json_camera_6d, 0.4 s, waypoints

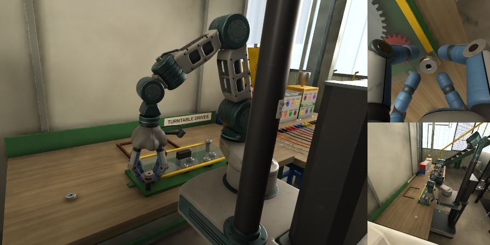R -112 157 710, -7 95 30, -61 20 -76, 45, tips 0 -32 157, 32 0 157, 0 32 157, -33 0 157. Base. Camera 443, 6 -95 -30
{"arm": {"position": [-0.112, 0.157, 0.710], "rotation": [0.786, 0.233, -0.572, -0.614, 0.196, -0.764], "gripper": 0.045, "thumb": [0.000, -0.032, 0.157], "index": [0.032, 0.000, 0.157], "middle": [0.000, 0.032, 0.157], "ring": [-0.033, 0.000, 0.157]}, "base": [0.000, 0.000, 0.000]}

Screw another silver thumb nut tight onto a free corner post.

{"arm": {"position": [-0.112, 0.158, 0.710], "rotation": [0.967, -0.011, 0.256, 0.247, 0.306, -0.920], "gripper": 0.045, "thumb": [0.000, -0.032, 0.157], "index": [0.033, 0.000, 0.157], "middle": [0.000, 0.032, 0.157], "ring": [-0.033, 0.000, 0.157]}, "base": [0.000, 0.000, 0.000]}
